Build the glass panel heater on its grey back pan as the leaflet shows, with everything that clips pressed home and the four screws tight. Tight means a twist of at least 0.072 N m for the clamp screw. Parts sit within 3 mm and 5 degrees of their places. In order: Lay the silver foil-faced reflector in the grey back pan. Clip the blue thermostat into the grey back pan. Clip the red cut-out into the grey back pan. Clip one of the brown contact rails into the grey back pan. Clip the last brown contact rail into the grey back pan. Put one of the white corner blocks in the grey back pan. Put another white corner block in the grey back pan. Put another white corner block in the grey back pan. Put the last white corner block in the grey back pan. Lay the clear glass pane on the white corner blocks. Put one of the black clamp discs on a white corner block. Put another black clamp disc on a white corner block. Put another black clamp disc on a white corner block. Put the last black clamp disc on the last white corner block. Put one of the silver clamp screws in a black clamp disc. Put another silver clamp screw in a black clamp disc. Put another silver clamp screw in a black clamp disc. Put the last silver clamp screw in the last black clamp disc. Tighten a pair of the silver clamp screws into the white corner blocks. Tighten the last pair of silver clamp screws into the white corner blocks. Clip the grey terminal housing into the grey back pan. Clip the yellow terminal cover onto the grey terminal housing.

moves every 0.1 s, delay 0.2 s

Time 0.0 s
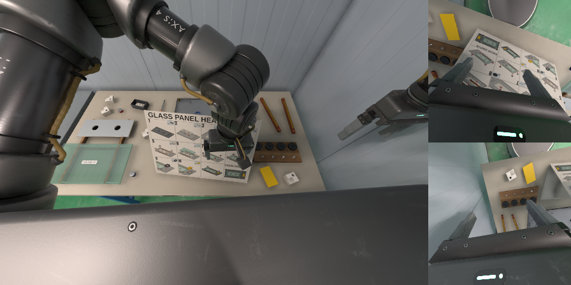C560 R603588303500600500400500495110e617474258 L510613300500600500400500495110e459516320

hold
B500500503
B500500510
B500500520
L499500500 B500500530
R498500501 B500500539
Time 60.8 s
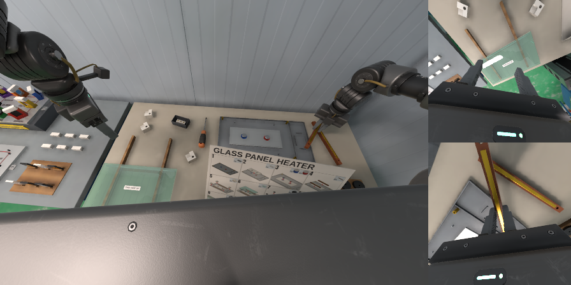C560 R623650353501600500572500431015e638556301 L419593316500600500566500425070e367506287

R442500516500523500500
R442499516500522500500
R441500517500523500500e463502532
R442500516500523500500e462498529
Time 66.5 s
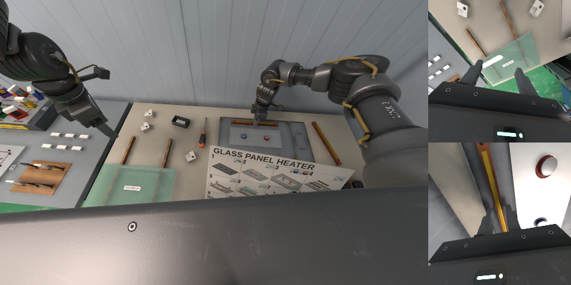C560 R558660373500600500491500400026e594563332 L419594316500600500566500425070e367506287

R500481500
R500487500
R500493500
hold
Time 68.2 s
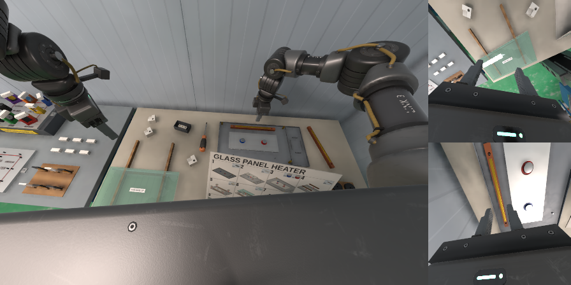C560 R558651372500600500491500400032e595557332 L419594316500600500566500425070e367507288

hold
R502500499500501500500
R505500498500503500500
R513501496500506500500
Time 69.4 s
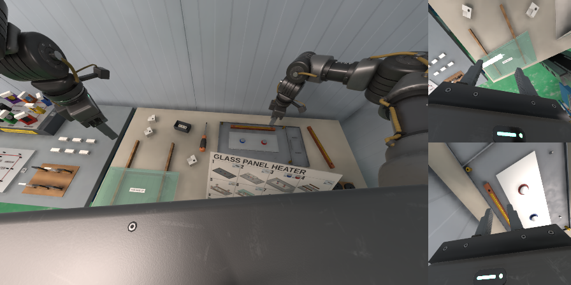C560 R582652364500600500456500410032e618558320 L419594316500600500566500425070e367506287

R556503481499525500500e535498469
R556503482500524500500
R556503482500524500500 L500500500
R556503482500524500500
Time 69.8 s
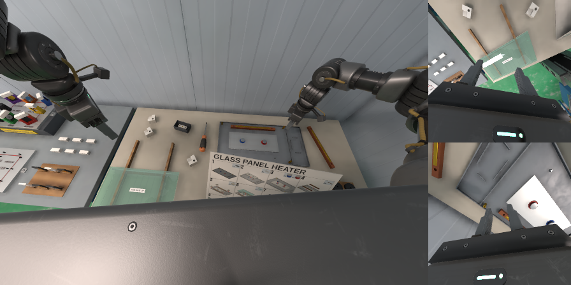C560 R603653357500600500429500429032e632558308 L419593316500600500566500425070e367506287

R555502482500524500500
R554502483500523500500
R550502484500522500500
R545502485500520500500
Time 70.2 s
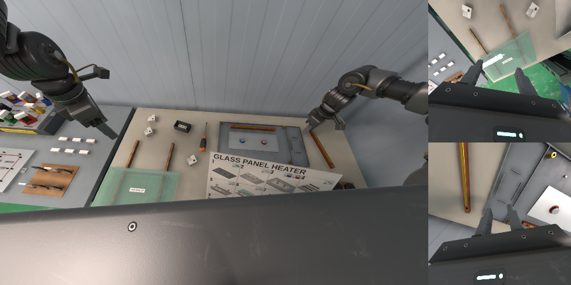C560 R624654350500600500411500455032e641559296 L419593316500600500566500425070e367506287

R537502488500517500500
R529501491500512499500
R521501493500509499500
R513500496500506500500
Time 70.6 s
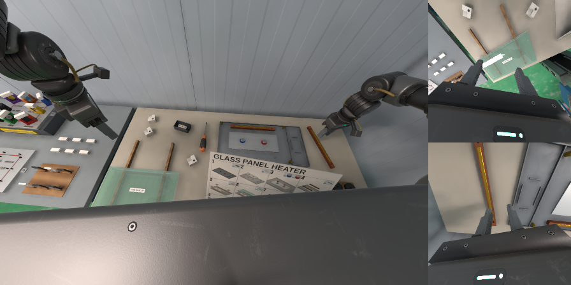C560 R640655345499600500402499479032e646559290 L419593316500600500566500425070e367506287

R507500498
R503500500500501500500
R501500500
hold
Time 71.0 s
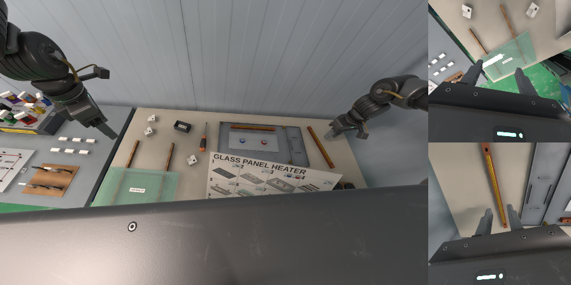C560 R645655343499600500401499486032e646559288 L419593316500600500566500425070e367506287

hold
hold
R501504498e500498500
R502510496
R502520496
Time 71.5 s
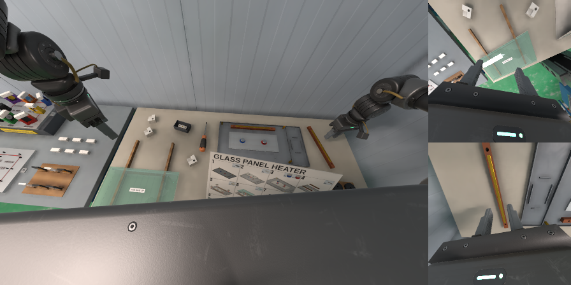C560 R645655343500600500401500486032e646559288 L419593316500600500566500425070e367506287

R501529497
R500534499
R500535500
R500529500
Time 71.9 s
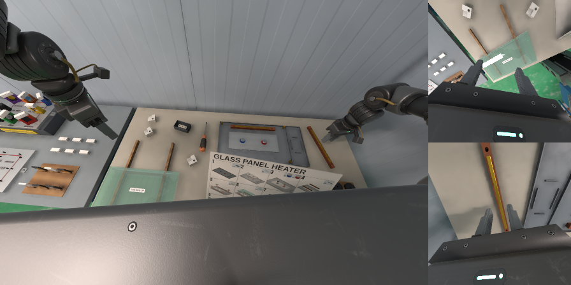C560 R646665342500600500401500486032e645563290 L419593316500600500566500425070e367506287

R500522499
R500514500
R500509500
R500505500
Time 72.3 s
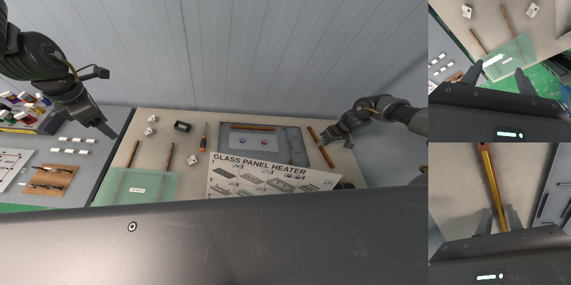C560 R646674342500600500401500486032e642569292 L419593316500600500566500425070e367506287

hold
hold
R500499500500500500468
hold
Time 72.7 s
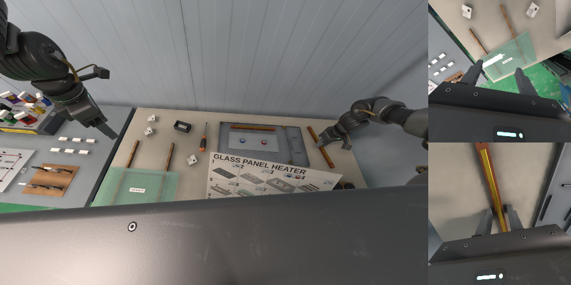C560 R646676342500600500401500486032e642569292 L419593316500600500566500425070e367506287

hold
R500500500
hold
hold
hold
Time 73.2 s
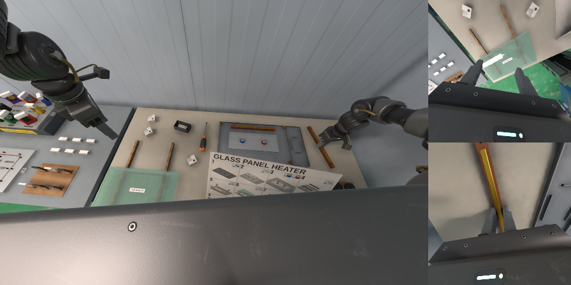C560 R646675342500600500401500486015e642569293 L419593316500600500566500425070e367506287

hold
R500498500
R500494500
R499486500
R497479499
R493473498500497500500
R486470497500494500500
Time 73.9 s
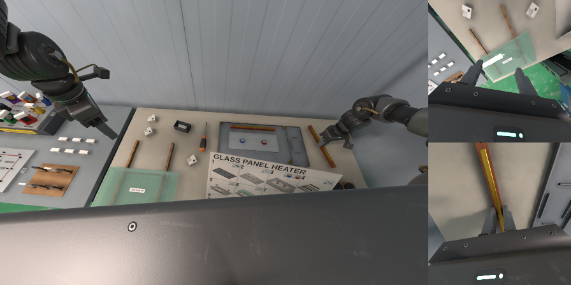C560 R646671342500600500401500486015e643567291 L419593316500600500566500425070e367506287

R475474496500489500500e506484495
R464482494500486500500e503488499
R453491492500481500500e500493502
R446495491500478500500
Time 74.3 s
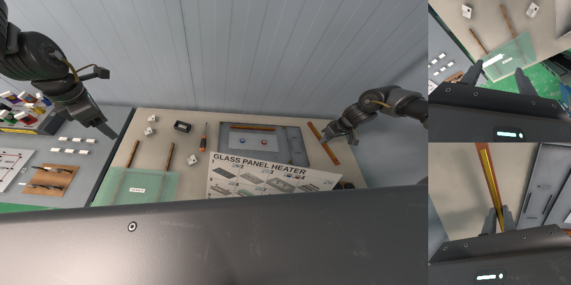C560 R637662341500600500403500474015e646561289 L419593316500600500566500425070e367506288

R443499489499476500500
R442499489499476501500
R441500490499476501500
R441500490500476501500
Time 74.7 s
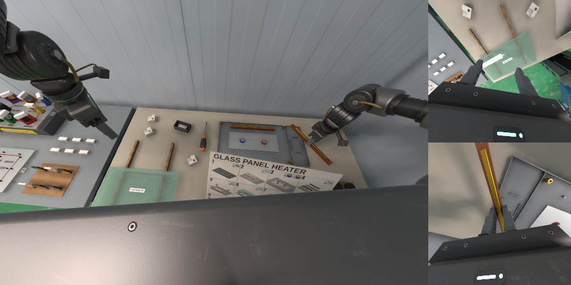C560 R616661337501600500416500446015e644561292 L419593316500600500566500425070e367506287

R441500490500476500500e479504527
R441500490500476500500e477502529
R442499490500476500500
R442500489500476500500
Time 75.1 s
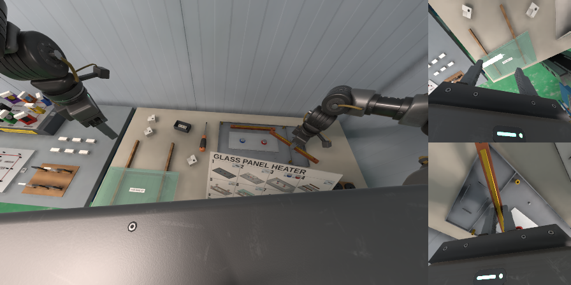C560 R594661334500600500437500422015e637563302 L419593316500600500566500425070e367506287

R442499490500476500500
R443500490499477501500
R447500490499478501500
R453502491500481500500e462506526
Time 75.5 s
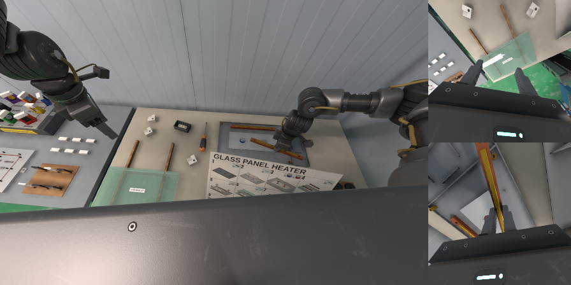C560 R572661330500600500464500407015e624566314 L419593316500600500566500425070e367506287

R462505493500484500500e466505521
R470509495500488500500
R481512497500492500500
R489513498500495500500
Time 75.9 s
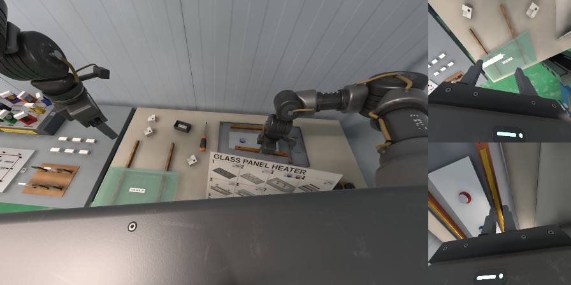C560 R556663328500600500486500401015e611569323 L419594316500600500566500425070e368506287

R496510499
R499506499
hold
R500501500
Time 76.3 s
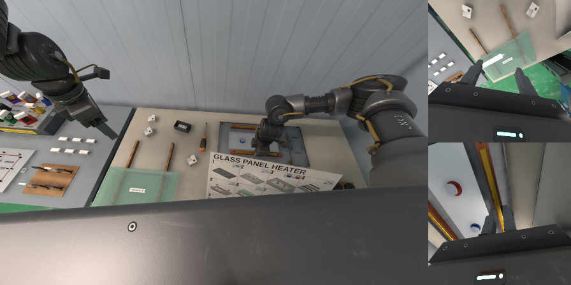C560 R553667327500600500490500400015e608572324 L419594316500600500566500425070e367506287

R500500500
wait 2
R500504500
R500509500
R500512500
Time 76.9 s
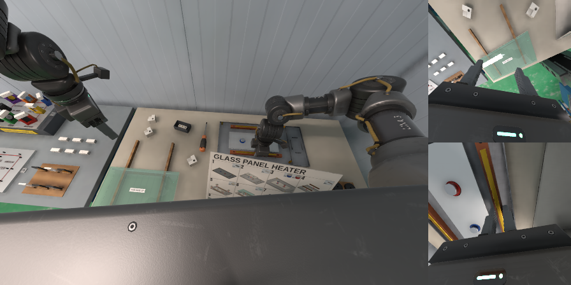C560 R553667327500600500490500400015e608573324 L419594316500600500566500425070e367506287

R500511500501500501500
R499509500
R500506500
R500503500
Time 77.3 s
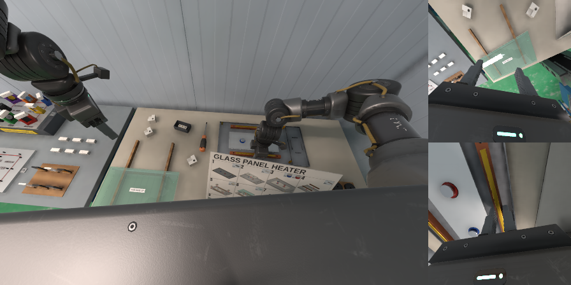C560 R553672327500600500490500400015e608576323 L419594316500600500566500425070e367506287

hold
hold
hold
R499503500
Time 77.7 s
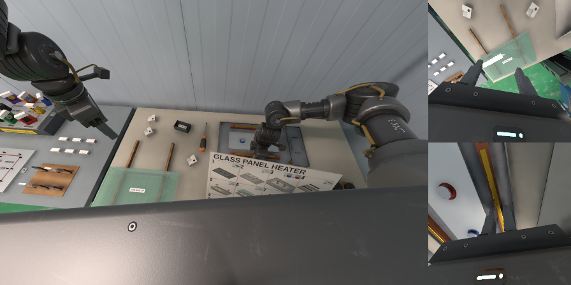C560 R553673327500600500490500400015e608576323 L419594316500600500566500425070e367506287

R500506500
R500509500
R500510500
R500513500
R500515500
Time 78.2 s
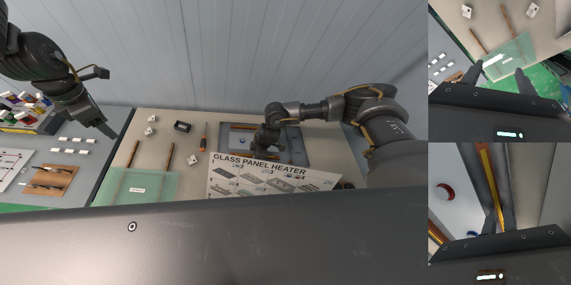C560 R553674328500600500490500400015e607577323 L419594316500600500566500425070e367506288

hold
hold
R500510500
R500506500
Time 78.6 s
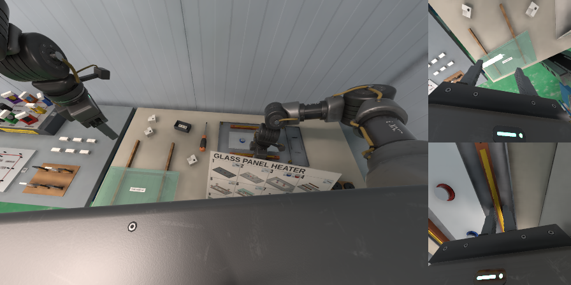C560 R554675329500600501490501400015e608578323 L419594316500600501566500425070e368507289

R500502500
R499498500
R499497500
hold
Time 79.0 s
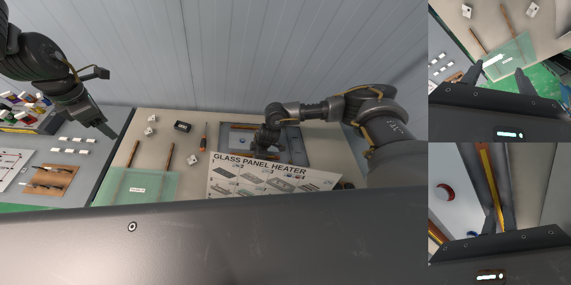C560 R553674327500600501490501400015e608578322 L419593316500600500566500425070e367506287

hold
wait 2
R499497500499500500511
hold
hold
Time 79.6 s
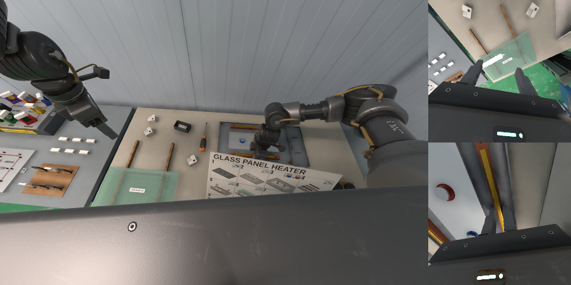C560 R553674327500600501490501400015e607578322 L419593316500600500566500425070e367506287

hold
hold
hold
hold
hold
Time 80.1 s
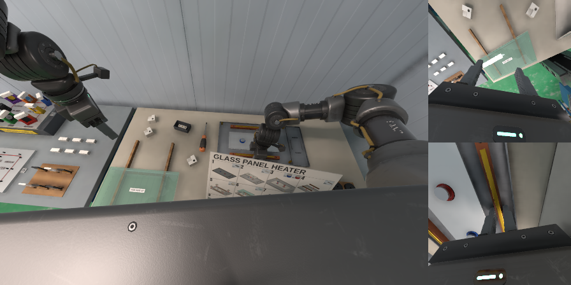C560 R553674327500600500490500400026e607577322 L419593316500600500566500425070e367506287

R501500499
R501497499
R500491500
R499484500
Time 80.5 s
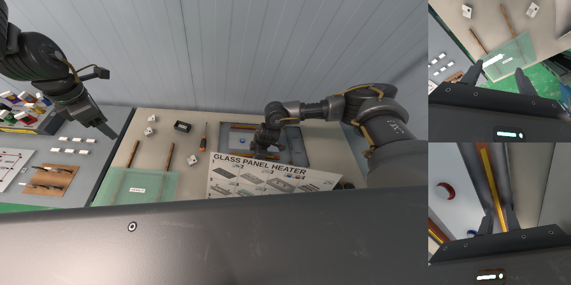C560 R553673327500600500490500400026e607577322 L419594316500600500566500425070e367506287

R495478501500502500500e497485506
R489476502500505500500e492483509
R478478504500508500532e479481515
R467484506500512500500e466482519
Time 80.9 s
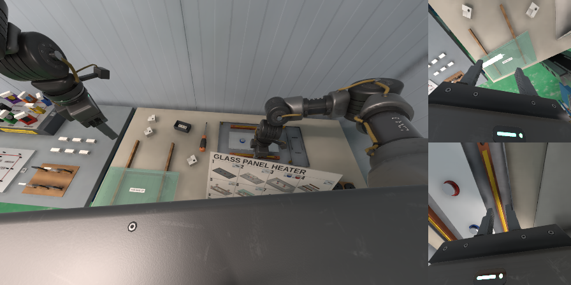C560 R551666328500600500488500401026e607572324 L419593316500600500566500425070e367506287

R456491508500516500500e455489520
R448495510500519500500e446494519
R443498511500521500500e441494517
R441499512500522500500e440496513
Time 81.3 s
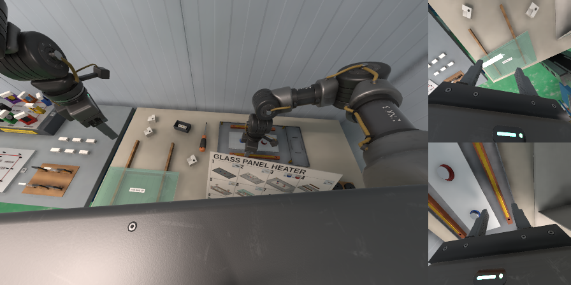C560 R536661331500600500469500405058e592567332 L419593316500600500566500425070e367506287

R442499511500522500500e442501508
R441499511500522500500e443504504
R441499510500522500500e442504501
R440498509500522500500
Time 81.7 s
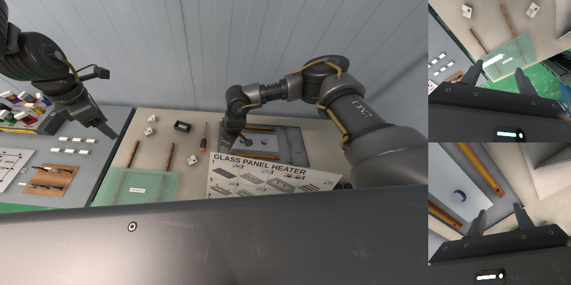C560 R514661335500600500443500418058e569567336 L419594316500600500566500425070e368506287

R441498506500521500500e442500494
R442498501500520500500e442496491
R446498494501517501500e447497489
R453498485501514500500e455502487
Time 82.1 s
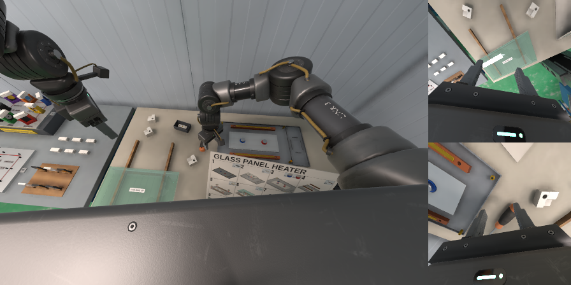C560 R491660338500600499422500437058e546567334 L419593316500600500566500425070e368506287

R463499478501509500500e466504488
R472502473500505500500
R481507474500502501500
R487511477
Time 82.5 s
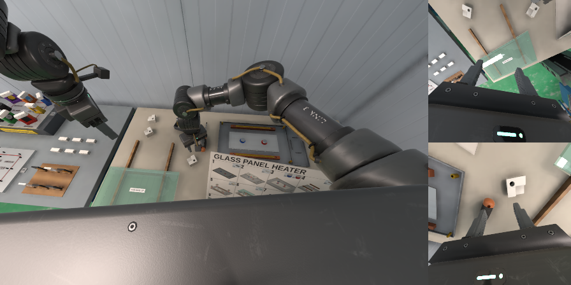C560 R476660331501600500414501449058e531568330 L419593316500600500566500425070e368506287

R492515484
R496516490
R498514495
R500510498
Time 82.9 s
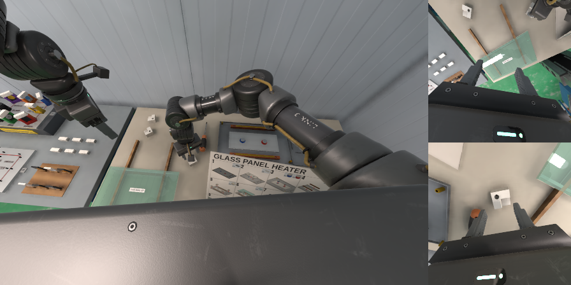C560 R472665324500600500414500450058e527572327 L419593316500600500566500425070e367506287

R500505499
hold
hold
R500500500
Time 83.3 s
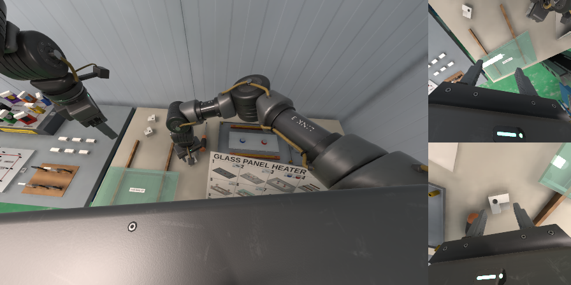C560 R472668324500600500414500449058e527574327 L419593316500600500566500425070e367506287

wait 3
R501501496500502500500
R502504493500504500500
R502509493500504499500
R501514496
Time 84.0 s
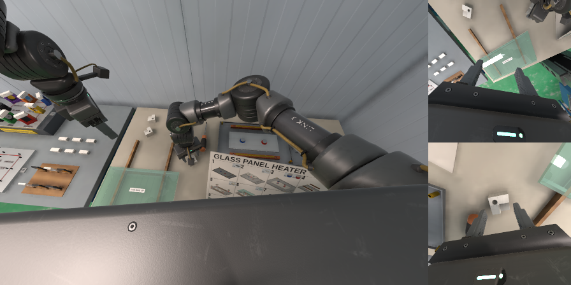C560 R472668323500600500413500451058e527575326 L419593316500600500566500425070e368506287

R500513498
R500510500
R500505500
hold
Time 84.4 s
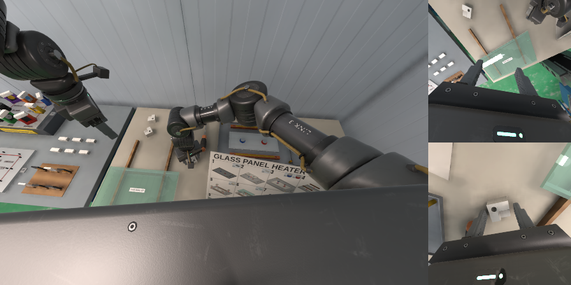C560 R472673322501600500412501453058e526579325 L419593316500600500566500425070e368506287

hold
R500500500500500501460
R500500500500500501460
R500500500500500500460
R500500499500500500460
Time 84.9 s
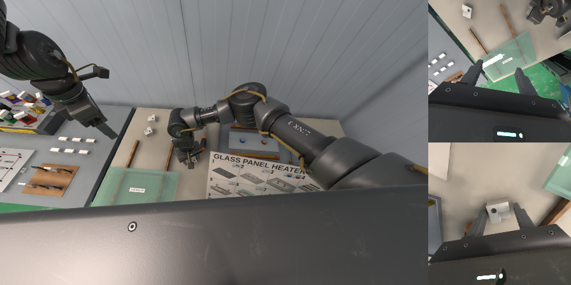C560 R472674322500600500412500453058e527579325 L419593316500600500566500425070e368506287

R500500499500500500460
R500500500500500500490
R500500500500500500490
R500500500500500500490
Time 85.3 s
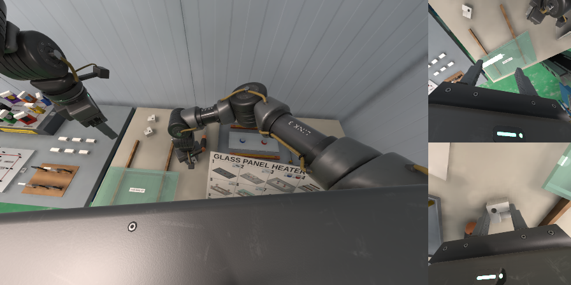C560 R472674322500600500412500453041e526579325 L419593316500600500566500425070e367506287

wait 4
R501497500
R500493500
R500485501
R500478501e500484505
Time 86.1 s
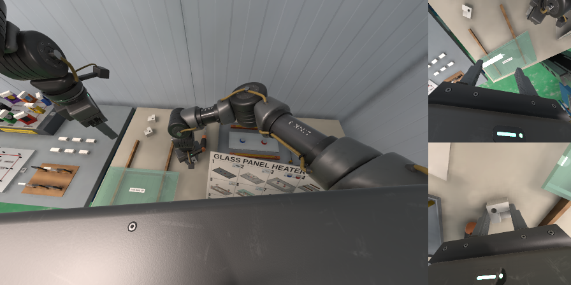C560 R472673322500600500412500453041e527578325 L419593316500600500566500425070e368506287

R501471505e502478507
R500470510
R503476516
R508484520500498500500
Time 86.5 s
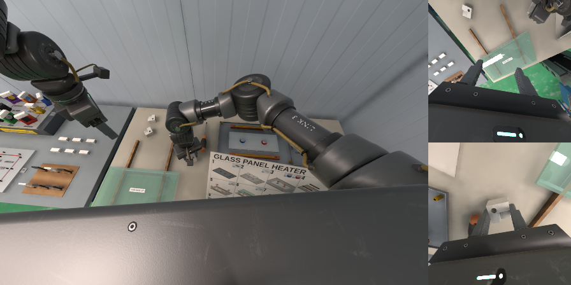C560 R472664324500600500412500453041e528572328 L419594316500600500566500425070e368506288

R518492524500496500500
R529497525500493500500
R541500524500491500500
R551500523500489500500e547492515
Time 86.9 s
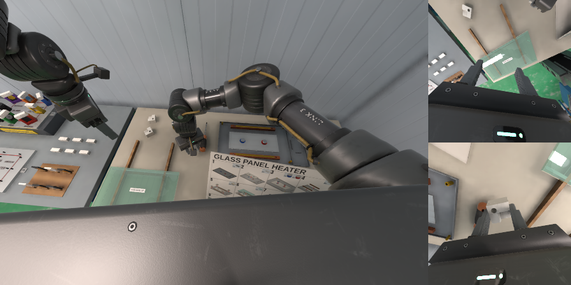C560 R478659332500600500414500449041e534568331 L419594316500600500566500425070e368506287

R557500522500488500500e553490514
R559499521500487500500e555491511
R560499519500487500500e555491508
R560499519500487500500e553491505
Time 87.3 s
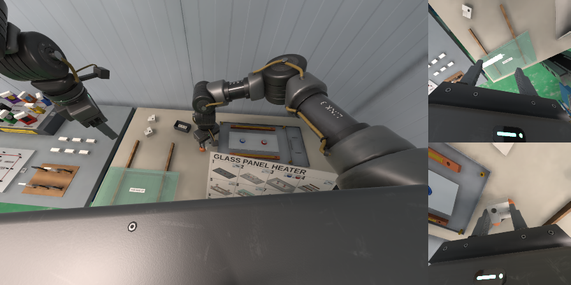C560 R498659340500600500423500436041e553565336 L419593316500600500566500425070e367506287

R561500518500487499500e554491501
R561499519500487499500e553491498
R560500518500487500500e550489496
R560500519500487500500
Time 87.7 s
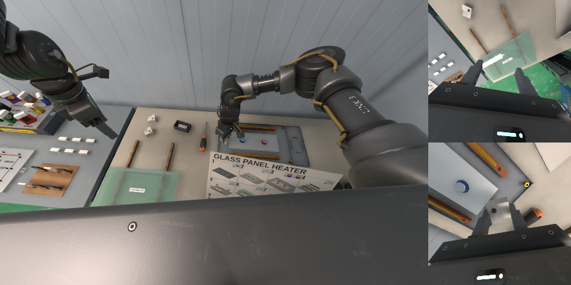C560 R521659347500600500435500424041e574562336 L419593316500600500566500425070e367506287

R560499519500487500500
R559499518500487500500
R560500518500487500500
R559500519500487500500e536490488
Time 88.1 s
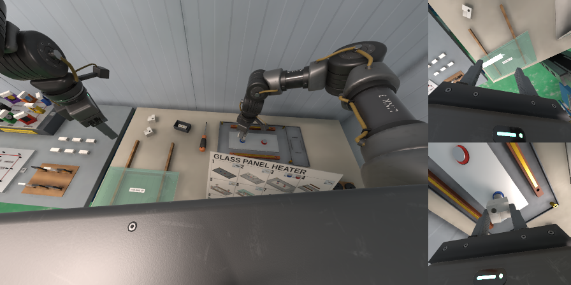C560 R544659354500600500449500414041e592558333 L419593316500600500566500425070e367506287

R561500519500487499500
R559499519500486500500
R560499518500486500500
R559499518501487500500
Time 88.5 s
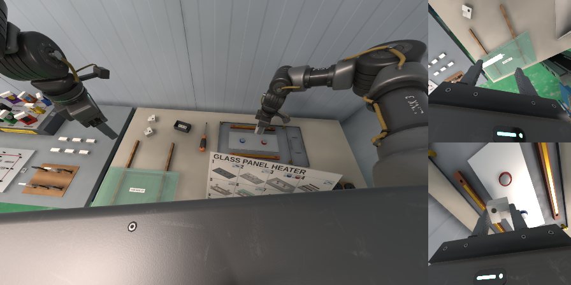C560 R567660361500600500465500406041e605555328 L419593316500600500566500425070e367506287

R557500517501488499500
R553501517501488499500
R544503514500490500500
R535506511500492500500
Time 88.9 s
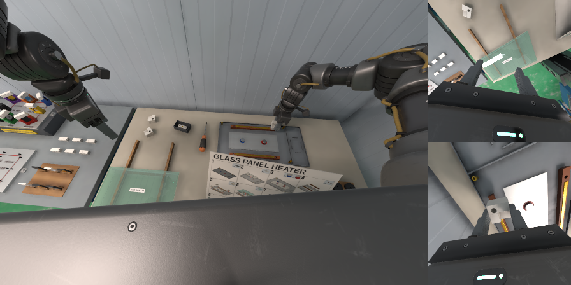C560 R589660367500600500481500402041e613554323 L419593316500600500566500425070e367506287

R524510507500495500500
R515512504500497499500
R506510502
R502506501
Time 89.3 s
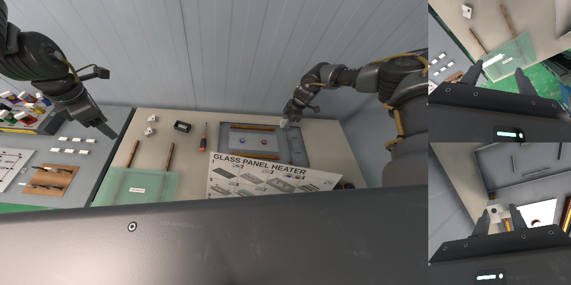C560 R600663370500600500489500401041e615557322 L419593316500600500566500425070e367506287

R500503500
R500501500500499500500
hold
hold
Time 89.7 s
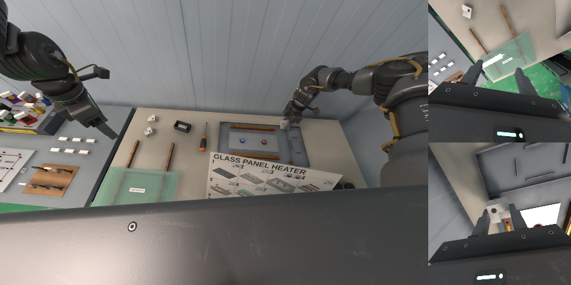C560 R600665370500600500490500401041e614558323 L419593316500600500566500425070e367506287

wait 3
R500503499
R500506499
R500508499
R500507500
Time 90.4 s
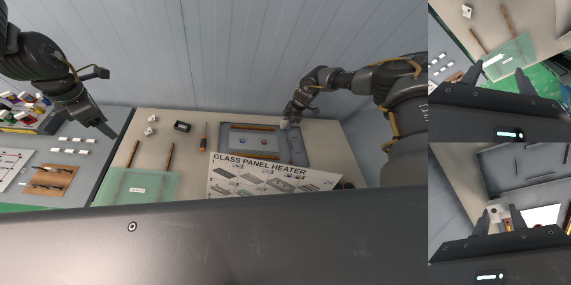C560 R600666370500600500491500400041e614559323 L419593316500600500566500425070e367506287

R500506500
R500504500
R500502500
hold
